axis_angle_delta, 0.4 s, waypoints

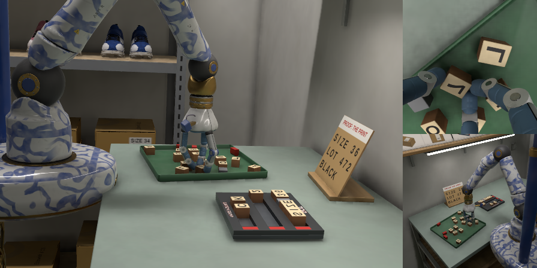R 434 103 30, -1 0 -100, -50 86 0, 21, tips 0 -38 147, 7 5 147, -8 4 147. Base. Camera 259 -1115 372, 14 97 -21, 99 -14 5

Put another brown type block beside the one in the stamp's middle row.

position: 0.0 0.0 0.0; gripper: 0.5; thumb: 0.0 0.8 -0.1; index: -0.1 -0.2 -0.1; middle: 0.1 -0.1 -0.1
base: 0.0 0.0 0.0
